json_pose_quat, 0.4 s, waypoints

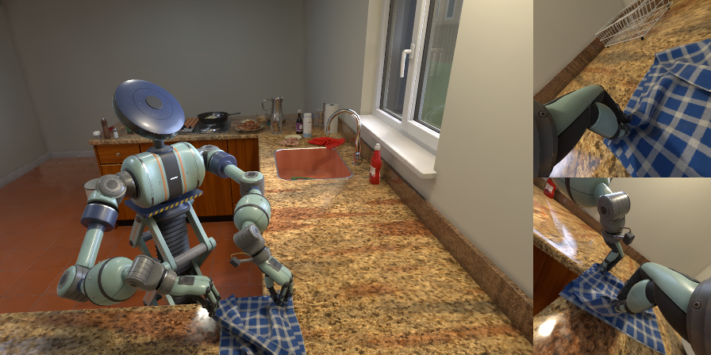R 633 -232 88, 23 25 -94, 62 71 33, 0, tips 16 39 126, 20 52 126, 8 51 127, -12 47 121. L 717 -45 30, 2 1 -100, -95 -30 -2, 0, tips 15 -37 126, 22 -51 126, 4 -51 126, -13 -47 122. Camera 1242 -621 771, -64 66 -39, 73 68 -3
{"right": {"position": [0.633, -0.232, 0.088], "rotation": [0.063, 0.350, 0.921, 0.157], "gripper": 0.000, "thumb": [0.016, 0.039, 0.126], "index": [0.020, 0.052, 0.126], "middle": [0.008, 0.051, 0.127], "ring": [-0.012, 0.047, 0.121]}, "left": {"position": [0.717, -0.045, 0.030], "rotation": [0.008, -0.807, 0.591, -0.005], "gripper": 0.000, "thumb": [0.015, -0.037, 0.126], "index": [0.022, -0.051, 0.126], "middle": [0.004, -0.051, 0.126], "ring": [-0.013, -0.047, 0.122]}}

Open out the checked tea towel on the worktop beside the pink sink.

{"right": {"position": [0.634, -0.232, 0.088], "rotation": [0.062, 0.351, 0.921, 0.153], "thumb": [0.019, 0.077, 0.107], "index": [0.019, 0.033, 0.116], "middle": [0.005, 0.038, 0.120]}, "left": {"position": [0.717, -0.050, 0.065], "rotation": [0.029, -0.794, 0.606, -0.022], "thumb": [0.019, -0.075, 0.107], "index": [0.018, -0.030, 0.116], "middle": [0.005, -0.038, 0.120], "ring": [-0.013, -0.048, 0.122]}}
